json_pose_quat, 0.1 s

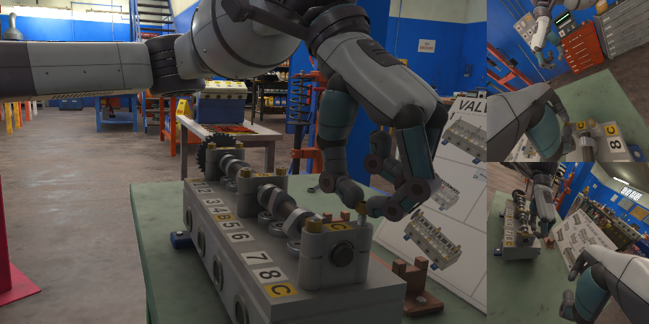R 666 -415 221, -1 0 -100, 70 72 0, 10, tips 24 37 133, 26 80 135, 9 54 92. L 644 -178 172, 0 0 -100, -32 95 0, 1, tips 25 -42 133, 27 -70 135, 9 -55 79. Base. Camera 417 -470 297, 32 92 -23, 95 -32 4
{"right": {"position": [0.666, -0.415, 0.221], "rotation": [0.005, -0.375, -0.927, 0.001], "gripper": 0.010, "thumb": [0.024, 0.037, 0.133], "index": [0.026, 0.080, 0.135], "middle": [0.009, 0.054, 0.092]}, "left": {"position": [0.644, -0.178, 0.172], "rotation": [0.001, 0.162, -0.987, 0.002], "gripper": 0.001, "thumb": [0.025, -0.042, 0.133], "index": [0.027, -0.070, 0.135], "middle": [0.009, -0.055, 0.079]}, "base": [0.000, 0.000, 0.000]}

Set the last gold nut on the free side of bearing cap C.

{"right": {"position": [0.667, -0.415, 0.221]}, "left": {"position": [0.644, -0.178, 0.170], "thumb": [0.025, -0.046, 0.131], "index": [0.028, -0.065, 0.132]}}
